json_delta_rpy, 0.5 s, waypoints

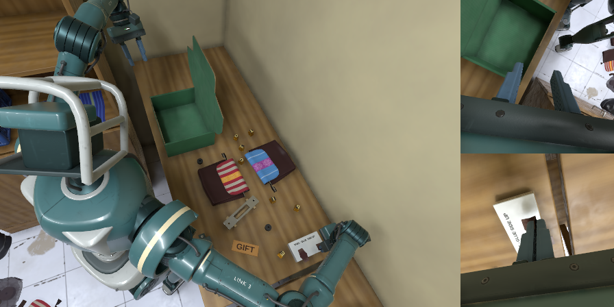R 374 -609 71, 0 0 -100, -58 -81 0, 1. L 455 303 356, -13 -41 -90, -95 30 0, 41. Base. Camera -8 -375 965, 47 25 -85, 57 -81 8

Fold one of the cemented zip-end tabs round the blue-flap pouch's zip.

{"right": {"position": {"x": 87.0, "y": 174.5, "z": -3.0}, "rotation": {"roll": -0.1, "pitch": -0.1, "yaw": 8.4}, "grip": 0.00}, "left": {"position": {"x": 0.1, "y": 0.1, "z": -0.1}}, "base": {"forward": -0.1, "left": 0.1, "turn_left": 0.0}}
